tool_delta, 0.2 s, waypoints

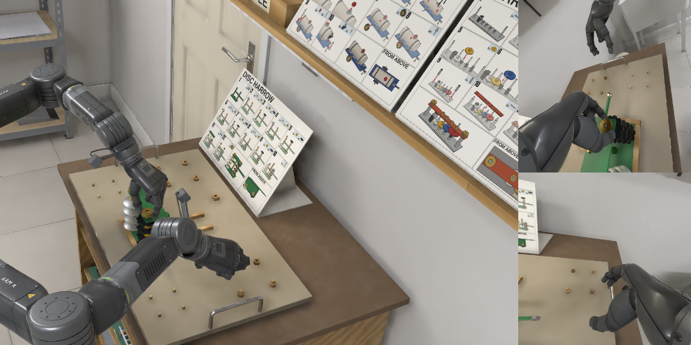R 0 996 1074, -6 91 42, 99 0 13, 69, tips 15 5 124, 24 89 125, 6 89 125, -10 41 66, -21 39 60. L -186 1008 1258, -1 100 0, -91 -1 42, 11, tips 17 -28 124, 15 -64 125, 7 -44 66, -10 -41 58, -21 -40 53. Base. Camera 1157, 5 56 82, 100 -9 0

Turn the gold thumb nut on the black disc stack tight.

R500500500500500500501t500500500m500500500r500500500l500500499 L498499500501499543489t498488497i502511497m500500498r500500500l500499499 B500500500
